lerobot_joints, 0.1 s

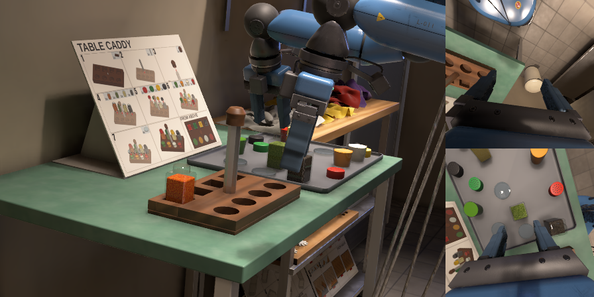R joints -1 4 93 -18 -103 -73, 436 -277 123, -11 -30 -95, -94 33 1, 56. L joints 7 -33 134 0 -91 0, 267 238 174, 17 2 -98, -12 99 0, 94. Torso joints 830. Base. Camera 46 1284 422, 30 -93 -23, -94 -32 8
{"right_j1.pos": -0.8, "right_j2.pos": 3.8, "right_j3.pos": 93.0, "right_j4.pos": -17.7, "right_j5.pos": -103.0, "right_j6.pos": -73.1, "right_grip.pos": 60, "left_j1.pos": 6.5, "left_j2.pos": -33.5, "left_j3.pos": 134.3, "left_j4.pos": -0.3, "left_j5.pos": -90.8, "left_j6.pos": 0.4, "left_grip.pos": 100, "t1.pos": 830.2, "forward.pos": 0.0, "left.pos": 0.0, "turn_left.pos": 0.0}

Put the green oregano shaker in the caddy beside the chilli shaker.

{"right_j1.pos": 2.6, "right_j2.pos": 0.7, "right_j3.pos": 95.4, "right_j4.pos": -19.9, "right_j5.pos": -98.9, "right_j6.pos": -83.0, "right_grip.pos": 60, "left_j1.pos": 6.6, "left_j2.pos": -33.4, "left_j3.pos": 134.2, "left_j4.pos": -0.3, "left_j5.pos": -90.9, "left_j6.pos": 0.4, "left_grip.pos": 100, "t1.pos": 830.2, "forward.pos": 0.0, "left.pos": 0.2, "turn_left.pos": 0.0}
